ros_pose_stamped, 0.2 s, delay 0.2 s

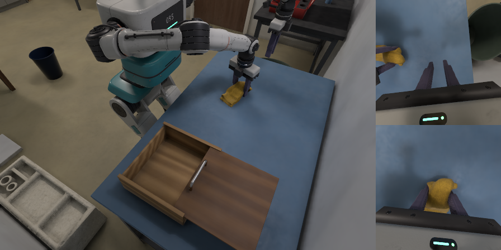R 441 139 14, 4 11 -99, 96 -28 0, 51. L 492 327 137, 0 0 -100, 10 100 0, 30. Base. Camera 615 -651 705, -32 54 -78, 86 51 1
right_pose: {position: {x: 0.4410, y: 0.1391, z: 0.0143}, orientation: {x: -0.799, y: -0.598, z: -0.049, w: 0.035}}
right_gripper: {position: 0.0505}
left_pose: {position: {x: 0.4916, y: 0.3265, z: 0.1368}, orientation: {x: -0.048, y: -0.999, z: 0.000, w: 0.001}}
left_gripper: {position: 0.0299}
base: {forward: 0.0000, left: 0.0000, turn_left: 0.000}

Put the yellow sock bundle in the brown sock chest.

right_pose: {position: {x: 0.4410, y: 0.1391, z: 0.0218}, orientation: {x: -0.799, y: -0.598, z: -0.049, w: 0.035}}
right_gripper: {position: 0.0396}
left_pose: {position: {x: 0.4915, y: 0.3264, z: 0.1367}, orientation: {x: -0.048, y: -0.999, z: 0.000, w: 0.001}}
